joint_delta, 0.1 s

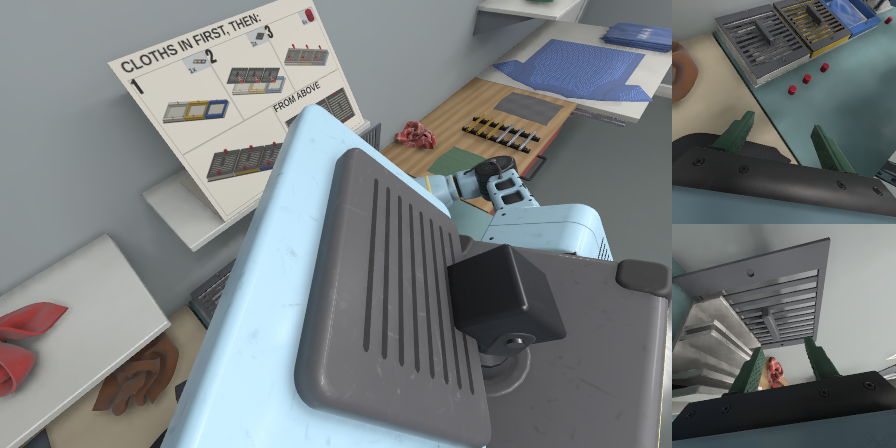R joints 77 67 -84 97 -24 -78 25, 580 -562 122, 73 -68 0, 0 1 100, 55. L joints 93 77 -76 136 77 -48 9, 425 213 154, 40 -53 -75, -79 -61 1, 79. Torso joints 435. Base. Camera 130 160 821, 44 -48 -76, -80 -59 -9

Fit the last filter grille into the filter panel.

R501495501488500509501500 B500500500
